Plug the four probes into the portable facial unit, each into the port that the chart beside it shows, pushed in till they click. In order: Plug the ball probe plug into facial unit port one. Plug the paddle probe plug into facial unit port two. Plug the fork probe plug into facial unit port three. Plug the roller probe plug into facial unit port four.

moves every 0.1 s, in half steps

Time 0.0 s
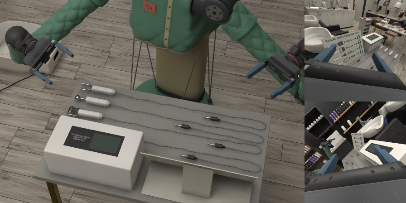C550 R422819559578512439440542431110e359906673 L590816534419526447448510585110e667911614

R499498504 L499496504
L497496504
L495496503
L489494504498502500500
L481492504498506500500
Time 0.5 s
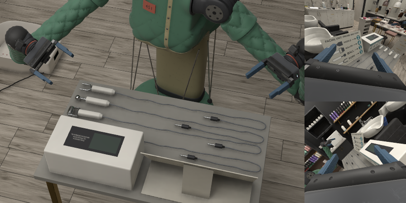C550 R422819559578512439440542431110e359906673 L588815535419526448449511585110e667911613

L473490503496508497500
L467488504496508497500e500486478
L460488504496508497500e497486475
L454488507496510497500e497482473
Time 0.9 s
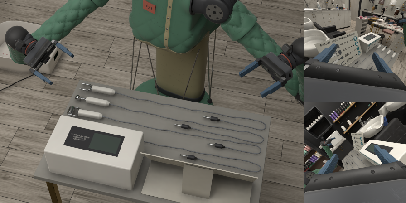C550 R422819559578512439440542431110e359906673 L582814535416526452454513588110e667908609

L449486508494514497500e500478471
L443486509495516495500e500474467
L439486510495516495500e499470465
L434486514493516495500e499468463
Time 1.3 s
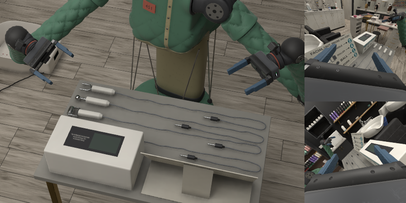C550 R422819559578512439440542431110e359906673 L569811536412528461465518592110e667902603

L431488517493518495500e501466464
L429488521493518495500e501460462
L426490522495520493500e501456462
L428492525495520493500e499454461
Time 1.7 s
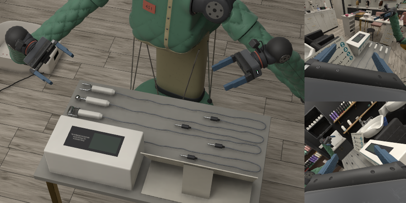C550 R422819559578512439440542431110e359906673 L554810539409531472479523595110e668894595

L430494525493520493500
L429500527493518493500
L429502531496520491500
L430506533496520491500
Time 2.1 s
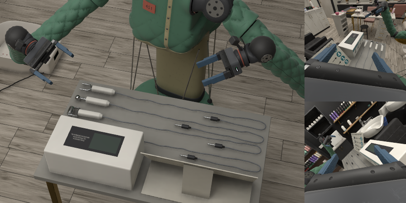C550 R422819559578512439440542431110e359906673 L541810544408535482492527596110e669883588

L439508533496518491500e507442473
L440514533498518491500e512438478
L447518532498516491500e512438482
L451522531498516489500e510440482
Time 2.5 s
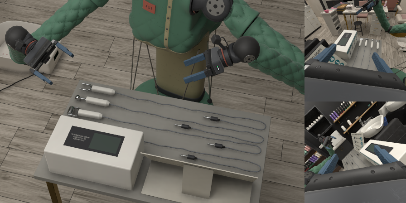C550 R422819559578512439440542431110e359906673 L527815551409542494508530595110e671870584

L460524529500514490500e509438485
L466526526500512490500e512440490
L473530523502510492500e513444496
L477532522502510492500e511444498
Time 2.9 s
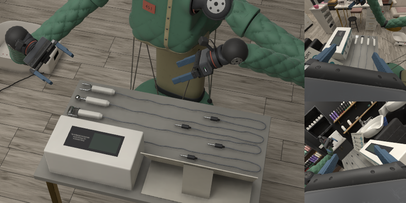C550 R422819559578512439440542431110e359906673 L520821555412548502518528594110e674857582

L484536519504508491500e516446503
L493536517504506493500e511454506
L497538514504504493500e516454511
L504538511505502493500e514460513
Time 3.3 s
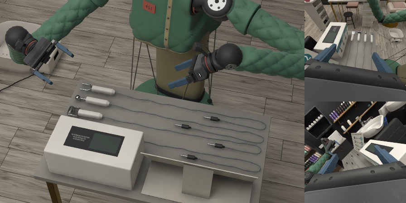C550 R422819559578512439440542431110e359906673 L519829558415553507523524594110e679844585

L509536508505500495500e515462517
L513538507507498495500e520464522
L517536505507498495500e518470522
L522536504507496497500e517472526
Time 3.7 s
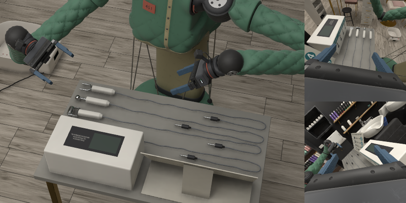C550 R422819559578512439440542431110e359906673 L522838559417555509523519596110e684835591

L524536503506496499500e519478528
L526534501506494499500e519480528
L526532501508494500500e517482530
Re503500494 L526530501508492500500e517488530
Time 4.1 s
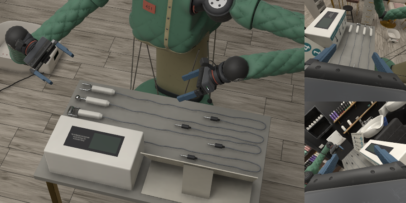C550 R422819559578512439440542431110e359906673 L527845559417555508519513597110e689829600

L529530500508492502500e517492530
L533530498508490502500e520494534
L537532499508490502500e519498536
L530526502506492503500e516500532
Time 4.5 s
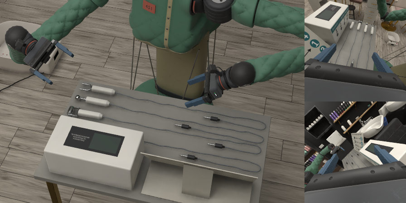C550 R422819559578512439440542431110e359906673 L534852558415553506512509599110e693826608

L526524501506492503500e513500527
L524522501506492503500e511502525
L524518501506492503500e511504525
L522516502506492503500e510504522
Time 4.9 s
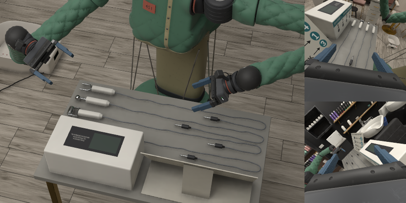C550 R422819559578512439440542431110e359906673 L539857558414551503506505600110e697826616

L520514502506492503500e510506520
L518514503506494503500e507508516
L514512503504494503500e507506514
L511510504502494502500e502508509
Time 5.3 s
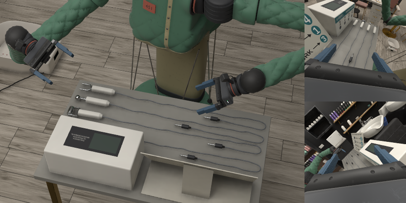C550 R422819559578512439440542431110e359906673 L542860558412548500501501600110e699827622

L509508504502496502500
L507504504502498502500
L506504503502498500500
L504500503502498500500
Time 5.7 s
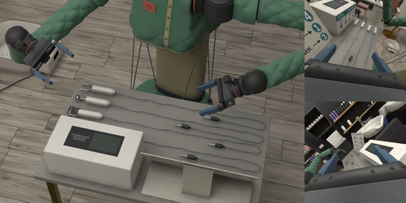C550 R422819559578512439440542431110e360906673 L544861558412547499499500600110e700828624

L502498502
hold
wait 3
L499494506
hold
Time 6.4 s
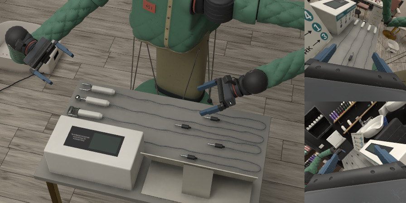C550 R422819559578512439440542431110e360906673 L544861558412547499499500600110e700827625

hold
hold
L498510500499504494460
L498524498498508487460
L497546493496512479460
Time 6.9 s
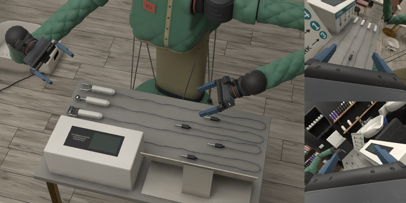C550 R422819559578512439440542431110e359906673 L544863558413550501501500600110e699827622

L498564489495516475500
L498574489495518473460
L498574491496518471460
L497566493496516469476
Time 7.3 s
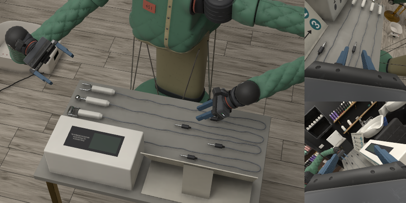C550 R422819559578512439440542431110e359906673 L544879555426566510514502599030e694829611

R499496504 L497556495496516471500
L496542499497514475500
L496524501498512481500
L497508504498506487500
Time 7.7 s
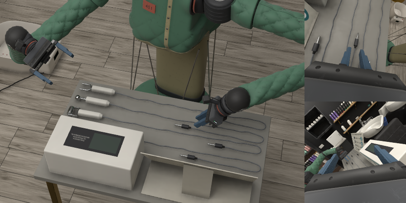C550 R422819559579512439441542431110e359906673 L543889554440578515525500597026e689832601

hold
hold
hold
L480510506
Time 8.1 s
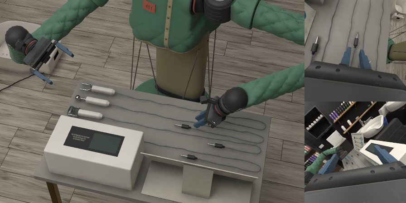C550 R422819559578512439440542431110e359906673 L543889554442580515525500597026e689832599

L463524513
L452536515
L458540514
L469532512
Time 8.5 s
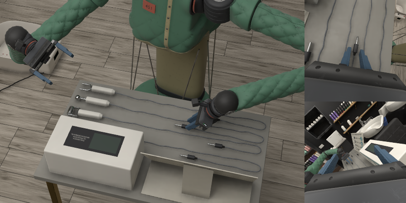C550 R422819559578512439440542431110e359906673 L535896557442580515525500597026e684835592

L484522509
L493508505
hold
hold
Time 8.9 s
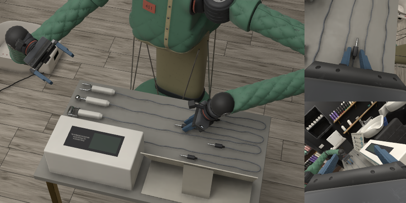C550 R423819559579512439440542431110e359906673 L533899558442580515525500597026e683836590

L500498502500500500474
hold
hold
hold
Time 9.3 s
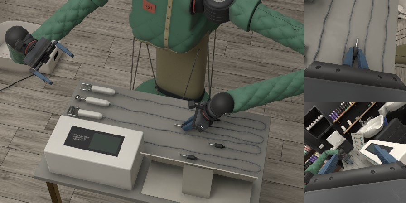C550 R422819559578512439440542431110e359906673 L533899557442580515525500597014e683836590

hold
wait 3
L493492503500492500500
L487486506500484500500
L472478509498474500500
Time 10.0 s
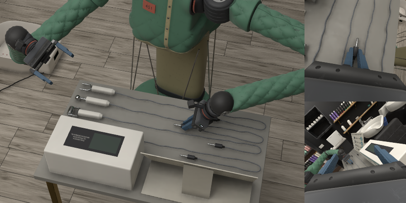C550 R422819559578512439440542431110e359906673 L531898558441580512520500598014e683836590

L459470510498466500500
L449468508500462500500
L446468506500460502500
L444472503500460502500e455510446
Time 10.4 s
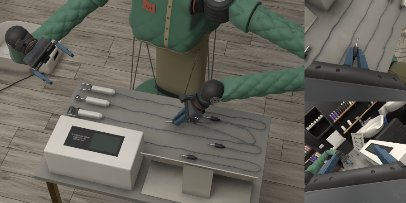C550 R422819559578512439440542431110e359906673 L522893559440580496494500600014e678838584

L445474499500462500500e445506436
L442476497500462500500e438514431
L442478495498460500500e431518427
L442480495498460500500
